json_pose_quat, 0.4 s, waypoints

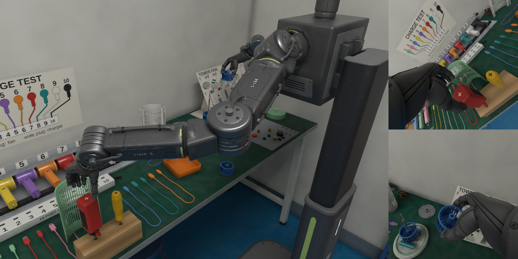R 553 -184 1110, 4 40 -91, 99 -12 0, 51, tips 12 7 105, 20 71 105, 5 71 105, -8 35 47, -18 34 43. L 280 707 1053, -1 9 -100, -100 4 1, 61, tips 13 -3 104, 18 -76 105, 4 -76 106, -10 -76 102, -23 -75 92. Base. Camera -360 953 1582, 62 -62 -48, -70 -72 2
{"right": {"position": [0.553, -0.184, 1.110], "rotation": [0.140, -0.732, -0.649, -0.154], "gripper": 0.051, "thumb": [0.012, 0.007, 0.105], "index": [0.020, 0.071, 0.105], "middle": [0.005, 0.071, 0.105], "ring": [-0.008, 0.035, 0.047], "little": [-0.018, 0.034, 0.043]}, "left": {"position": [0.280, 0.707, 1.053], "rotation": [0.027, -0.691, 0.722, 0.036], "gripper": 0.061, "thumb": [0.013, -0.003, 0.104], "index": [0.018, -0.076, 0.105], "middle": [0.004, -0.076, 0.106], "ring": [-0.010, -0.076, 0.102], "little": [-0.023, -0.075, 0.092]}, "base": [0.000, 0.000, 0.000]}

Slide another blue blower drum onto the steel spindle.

{"right": {"position": [0.549, -0.058, 1.103], "rotation": [0.150, -0.706, -0.676, -0.150], "gripper": 0.037, "thumb": [0.013, 0.024, 0.103], "index": [0.020, 0.062, 0.105], "middle": [0.005, 0.063, 0.104], "ring": [-0.008, 0.035, 0.048]}, "left": {"position": [0.281, 0.707, 1.053], "rotation": [0.027, -0.691, 0.722, 0.035], "thumb": [0.013, -0.002, 0.105], "index": [0.018, -0.076, 0.106], "middle": [0.004, -0.077, 0.106], "ring": [-0.010, -0.077, 0.102], "little": [-0.023, -0.077, 0.091]}}
